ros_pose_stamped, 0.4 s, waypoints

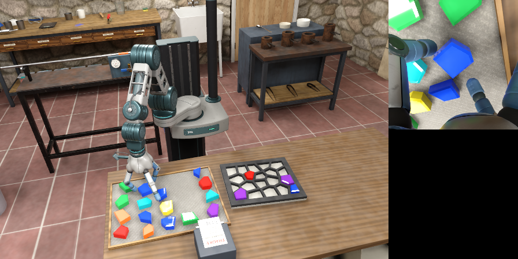R 447 -267 858, 0 0 -100, -40 91 0, 67, tips 0 -43 157, 124 0 138, 0 43 158, -124 0 138. Base. Camera 1409 -202 1729, -82 14 -55, 20 98 -5
pose: {position: {x: 0.4466, y: -0.2674, z: 0.8577}, orientation: {x: -0.207, y: 0.978, z: 0.001, w: 0.001}}
gripper: {position: 0.0673}
thumb: {thumb_x: 0.0000, thumb_y: -0.0429, thumb_z: 0.1575}
index: {index_x: 0.1236, index_y: 0.0000, index_z: 0.1385}
middle: {middle_x: 0.0000, middle_y: 0.0433, middle_z: 0.1577}
ring: {ring_x: -0.1238, ring_y: 0.0000, ring_z: 0.1384}
base: {forward: 0.0000, left: 0.0000, turn_left: 0.000}

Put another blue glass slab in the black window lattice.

pose: {position: {x: 0.4463, y: -0.2673, z: 0.8352}, orientation: {x: -0.207, y: 0.978, z: 0.001, w: 0.001}}
gripper: {position: 0.0518}
thumb: {thumb_x: 0.0000, thumb_y: -0.0344, thumb_z: 0.1575}
index: {index_x: 0.1233, index_y: 0.0000, index_z: 0.1387}
middle: {middle_x: 0.0000, middle_y: 0.0337, middle_z: 0.1577}
ring: {ring_x: -0.1233, ring_y: 0.0000, ring_z: 0.1383}
base: {forward: 0.0002, left: 0.0000, turn_left: 0.000}
